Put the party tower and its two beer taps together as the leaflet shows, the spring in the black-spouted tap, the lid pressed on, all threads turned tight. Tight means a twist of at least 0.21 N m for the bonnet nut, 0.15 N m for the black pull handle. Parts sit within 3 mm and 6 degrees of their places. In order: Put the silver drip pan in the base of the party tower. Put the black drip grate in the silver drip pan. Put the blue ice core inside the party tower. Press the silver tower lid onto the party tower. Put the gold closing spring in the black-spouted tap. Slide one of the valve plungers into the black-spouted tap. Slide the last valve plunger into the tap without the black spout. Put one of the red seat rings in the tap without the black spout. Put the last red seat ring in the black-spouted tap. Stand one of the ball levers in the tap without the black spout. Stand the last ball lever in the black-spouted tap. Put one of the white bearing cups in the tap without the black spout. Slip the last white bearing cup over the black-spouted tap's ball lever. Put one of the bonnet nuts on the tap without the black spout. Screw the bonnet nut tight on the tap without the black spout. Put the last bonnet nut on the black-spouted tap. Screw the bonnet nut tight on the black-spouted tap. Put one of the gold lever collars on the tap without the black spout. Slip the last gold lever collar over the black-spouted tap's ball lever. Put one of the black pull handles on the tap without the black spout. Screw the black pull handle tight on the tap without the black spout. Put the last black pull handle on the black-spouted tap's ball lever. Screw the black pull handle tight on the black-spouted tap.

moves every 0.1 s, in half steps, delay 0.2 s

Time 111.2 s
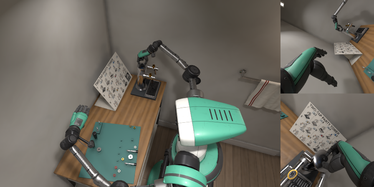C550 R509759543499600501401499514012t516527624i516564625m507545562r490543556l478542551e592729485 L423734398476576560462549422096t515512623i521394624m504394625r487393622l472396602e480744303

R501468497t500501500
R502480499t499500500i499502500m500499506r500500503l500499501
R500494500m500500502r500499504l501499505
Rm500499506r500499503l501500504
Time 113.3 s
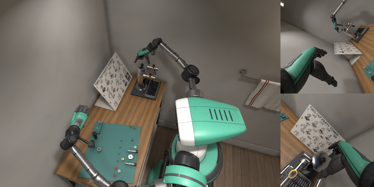C550 R509754543500600500401500514067t515490624i515601625m506543574r490541566l479539560e590728486 L423734398476576560462549422096t515512623i521394624m504394625r487393622l472396602e480744303

R484548407503462501500t500510486i500489485
R484552402503462501500t501510485i501489485
R484556402501462502500t501510488i502490490
R484558402500462500500t502512494i502490496
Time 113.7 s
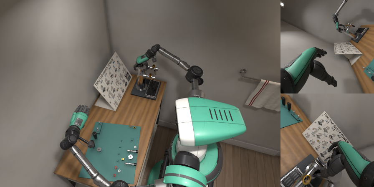C550 R506761529499600501400499495042t515507621i515585620m506543574r490541566l479539560e598730485 L423734398476576560462549422096t515512623i521394624m504394625r487393622l472396602e480744303

R483558405500460500500i501490499
R483560405501460502500t501510500i500495500
R484560407501462502500i500495500
R486562406501462502500t499497499i500498499m500500499r500500499
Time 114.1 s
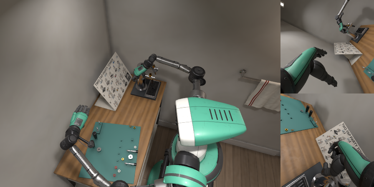C550 R502774506499600502406500465019t517523606i517570608m506543574r490541566l479539560e601730484 L423734398476576560462549422096t515512623i521394624m504394625r487393622l472396602e480744303

R486562406501462502500t499495500i500499500m499500500
R484562407501462502500t500500499i500499500
R484564409500462500500t501503500
R485564410502462499500t501504500
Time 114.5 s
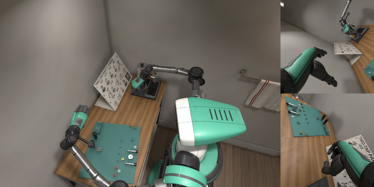C550 R499787487497600503419499441015t517524606i517566607m506543574r490541566l479539560e599732484 L423734398476576560462549422096t515512623i521394624m504394625r487393622l472396602e480744303

R485564410503462501500t500502499i500496499m501500499
R485564410501462502500t500500501i500499500m501500500e451516503
R484566409501462502500t500501499i500498499
R485562410503462501500t500501500i500501500m500500501
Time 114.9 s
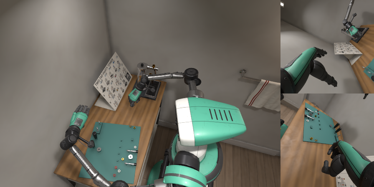C550 R496800469496600503438500421011t517528606i517565608m506543574r490541566l479539560e592736485 L423734398476576560462549422096t515512623i521394624m504394625r487393622l472396602e480744303

R487564412503462501500t500501500
R488560420501466502500
R489546438500474500500
R492530461500482500500
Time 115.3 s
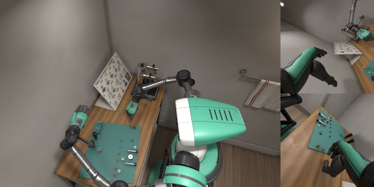C550 R493812452494600503459500409010t517529606i518564607m507543574r490541566l479539560e580740485 L423734398476576560462549422096t515512623i521394624m504394625r487393622l472396602e480744303

R495514478501490502500
R498508488
R500502494500498500500
hold
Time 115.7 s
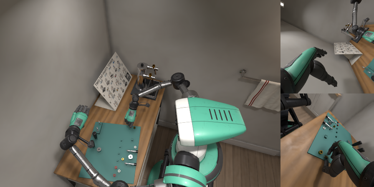C550 R491821441494600502476500403010t517529606i518565607m506543574r490541566l479539560e573745483 L423734398476576560462549422096t515512623i521394624m504394625r487393622l472396602e479744303

hold
hold
hold
R497512490
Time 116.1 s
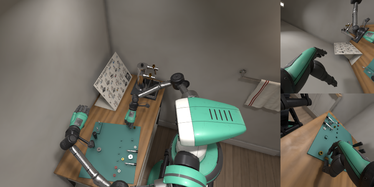C550 R491821440494600502477500403010t517529606i518565607m506543574r490541566l479539560e572745483 L423734398476576560462549422096t515512623i521394624m504394625r487393622l472396602e480744303

R492522481
R493528483
R494522494
R500516500
R502508499
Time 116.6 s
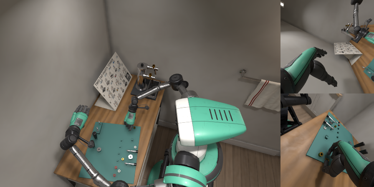C550 R489825437494600502477500403010t517529606i518565607m506543575r490541566l479539560e570747482 L423734398476576560462549422096t515512623i521394624m504394625r487393622l472396602e480744303

hold
R499500498
hold
hold
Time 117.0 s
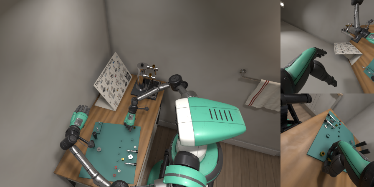C550 R489827437494600502476500403010t517529606i518565607m506543574r490541566l479539560e569748482 L423734398476576560462549422096t515512623i521394624m504394625r487393622l472396602e479744303

hold
Rt500505500i500496501
R498498501
Ri500495500
Ri501494500
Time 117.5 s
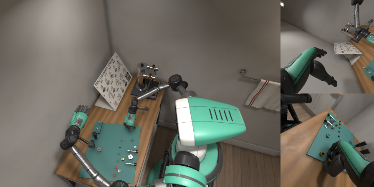C550 R489827437494600502476500403007t517531606i518563608m506543574r490541566l479539560e569748482 L423734398476576560462549422096t515512623i521394624m504394625r487393622l472396602e480744303

Rt500501500
Rt500501500i500495500
Rt500502500i500495500
Rt501500500i500499500
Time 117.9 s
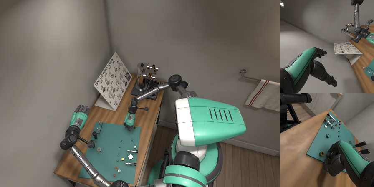C550 R489827437494600502476500403001t517534606i519557608m506543574r490541566l479539560e569748482 L423734398476576560462549422096t515512623i521394624m504394625r487393622l472396602e480744303

Rt501501499i501497498m500500499l500500499
Rt501502498i501497497m500500497r500500497l501500497
R500494500t500504498i501496498
R500480500m500500497r500500497
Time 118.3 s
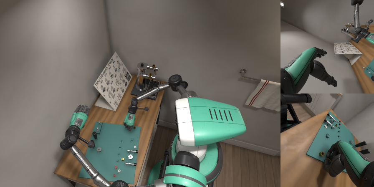C550 R489827437494600502476500403001t518534607i519555608m506543574r490540565l478539559e569748482 L423734398476576560462549422096t515512623i521394624m504394625r487393622l472396602e480744303

R500470500m500500497r500500497l500500498e504482505
R502470499m500500497l500501498
R502478499m500500497r500501497
hold
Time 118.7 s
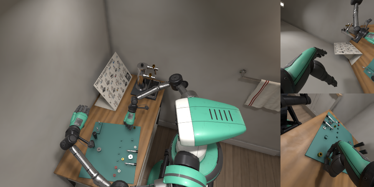C550 R489823437493600502476500403000t518534607i519555609m507543570r490540562l479539556e569746482 L423734398476576560462549422096t515512623i521394624m504394625r487393622l472396602e479744303

Rm500501498l500501499
hold
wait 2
R487484491
R471470480
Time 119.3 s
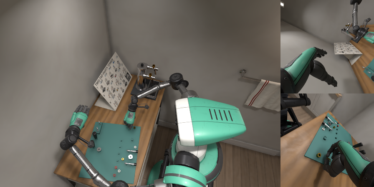C550 R489821437494600502477500403001t517534607i519555609m507544567r490541559l478541554e570745483 L423734398476576560462549422096t515512623i521394624m504394625r487393622l472396602e479744303

R453472469
R446490462
R455516470
R471534482
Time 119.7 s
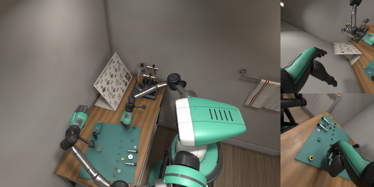C550 R482817433494600502477500403001t517534607i519555609m507544567r490541559l478541554e565745482 L423734398476576560462549422096t515512623i521394624m504394625r487393622l472396602e479744303

R489540491
R497532497
R500524500
R500518500i500498499l500500499
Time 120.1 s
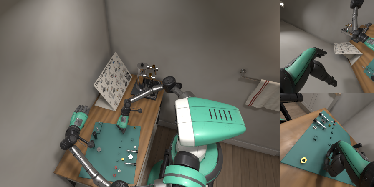C550 R477823429494600502477500403000t518536606i519553608m507544567r490541559l478541554e558749478 L423734398476576560462549422096t515512623i521394624m504394625r487393622l472396602e479744303

R500512500t500500501i500499501m500499508r500499507l500498506
Rt500503501
hold
Rt500504501
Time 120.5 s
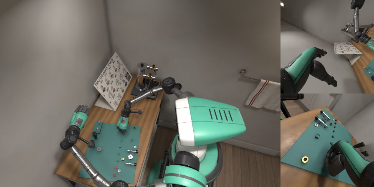C550 R477827429494600502476500403000t518537606i519551607m507543571r490540563l478539557e557751477 L423734398476576560462549422096t515512623i521394624m504394625r487393622l472396602e479744303

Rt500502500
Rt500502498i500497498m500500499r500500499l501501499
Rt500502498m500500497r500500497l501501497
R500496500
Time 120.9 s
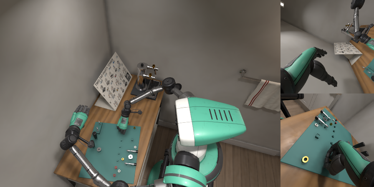C550 R477827429494600502477500403000t518540607i519552608m507543575r490540566l478539560e557751477 L423734398476576560462549422096t515512623i521394624m504394625r487393622l472396602e479744303

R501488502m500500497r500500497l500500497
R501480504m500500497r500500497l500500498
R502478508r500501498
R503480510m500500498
